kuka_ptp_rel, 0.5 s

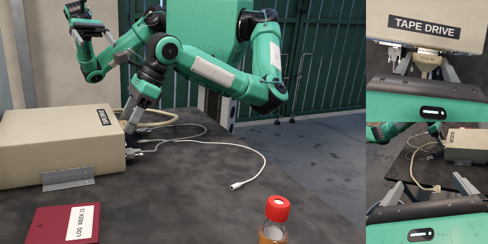R joints 30 43 -2 125 -87 81 -23, 511 -210 223, 34 82 -46, 93 -35 7, 110. L joints 60 20 -42 79 -127 87 -2, 763 118 71, 35 -30 -89, -64 -77 0, 63. Torso joints 530. Camera 1327 588 351, -82 -45 -35, -49 87 4

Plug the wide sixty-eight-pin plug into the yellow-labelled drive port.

R: PTP_REL {A1 -0.03, A2 -0.03, A3 -0.06, A4 -0.47, A5 0.00, A6 0.00, A7 -0.33}
L: PTP_REL {A1 1.30, A2 -1.83, A3 -0.68, A4 -3.68, A5 -0.31, A6 -1.08, A7 -1.04}
L: GRIP(53.1)
